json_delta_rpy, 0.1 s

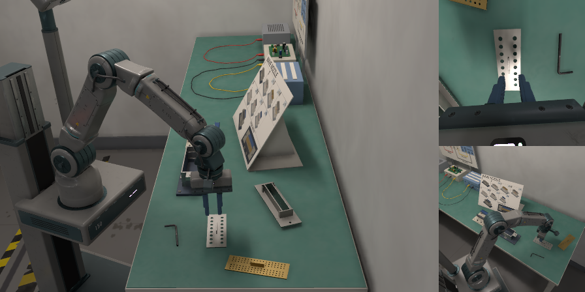R 583 -35 64, 0 1 -100, -88 -47 0, 24. Base. Camera 1124 -1031 909, -40 78 -49, 90 43 -5

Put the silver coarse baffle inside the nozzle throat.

{"arm": {"position": {"x": 1.6, "y": -0.1, "z": -1.7}, "rotation": {"roll": 0.0, "pitch": 0.2, "yaw": -0.6}, "grip": 0.21}}
